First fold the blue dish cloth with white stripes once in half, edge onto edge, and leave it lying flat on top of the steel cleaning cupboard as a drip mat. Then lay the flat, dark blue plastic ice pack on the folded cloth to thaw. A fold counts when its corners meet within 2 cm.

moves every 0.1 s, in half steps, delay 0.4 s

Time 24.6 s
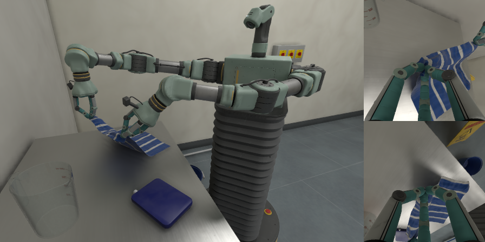C524 R402581443500600500585500552000t500493646i509506647m495502646e447534496 L450583403428570501441438551000t500508647i511498647m496498647e563548400

R558508553500456500500 L549510544495504494500
R556516552500456500500 L548518543493504493500
R556526549500456500500 L546524539492504494500
R554532548500456500500 L544530538493504495500
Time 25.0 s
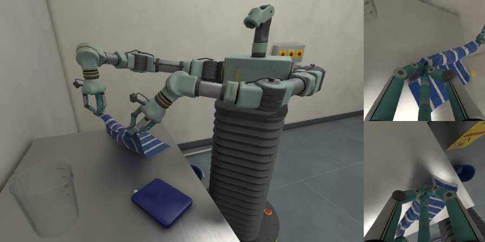C524 R410581451500600500571500571000t500493646i509506647m495502646e447536510 L457583410431572501440442555000t500508647i511498647m496498647e568545395

R554542545501456498500 L542538534493504495500
R552550544501458498500 L539546532493504495500
R546562539501458498500 L534556529492504494500
R539570535498458499500 L528564522491504496500
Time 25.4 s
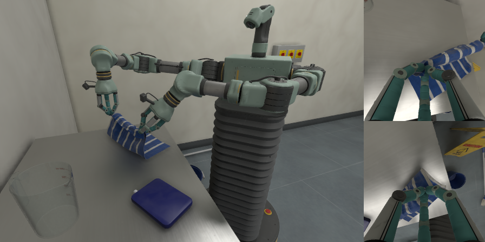C524 R418584458499600500553500585000t500493646i509506647m495502646e448539520 L464586416433574500440446559000t500508647i511498647m496498647e570544392

R530570526498466499500 L520562517
R520562517 L515552510
R511550508500492500500 L509542504
R508540503500496500500 L507534500
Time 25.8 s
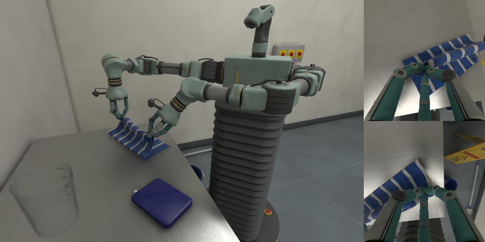C524 R426594465500600501531499595000t500493646i509506646m495502646e450543530 L470595421435576498440450562000t500508647i511498647m495499647e571546391

R504526501 L504522498
L503510500
hold
L503498502
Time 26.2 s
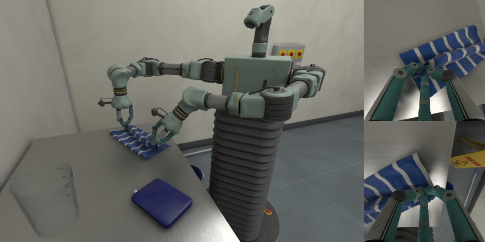C524 R429604468500600500519500598000t500493646i508506646m495502646e452546535 L472604422436576497440452564000t500508647i511498647m495499647e572552391

hold
hold
hold
hold
R502498501
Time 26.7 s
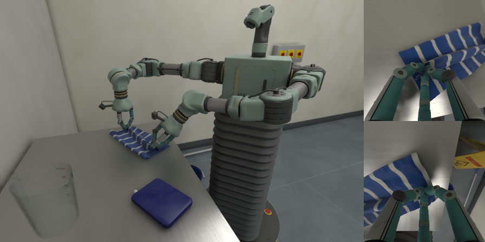C524 R429607468500600500518500598000t500493646i508506646m495502646e452546535 L472606422436577497440452564000t500507647i511499647m495499647e572554391

R500498500
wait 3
R502482501 L503484500
R502466501 L503468500
R501444498 L501448498
R500430497 L498436496
